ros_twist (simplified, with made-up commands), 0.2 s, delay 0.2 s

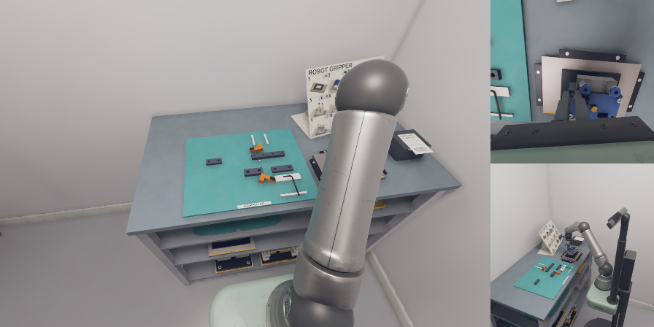R 516 -318 98, 0 0 -100, 17 -99 0, 9. Base. Head -9 49. Camera 10 138 660, 65 -10 -75, -15 -99 0

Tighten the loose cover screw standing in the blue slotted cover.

twist: {linear: {x: 0.000, y: 0.000, z: 0.000}, angular: {x: 0.00, y: -0.01, z: -2.22}}
gripper: {position: 0.000}
cmd_vel: {linear: {x: 0.000, y: 0.000}, angular: {z: 0.00}}
head: {pan: 0.00, tilt: 0.00}
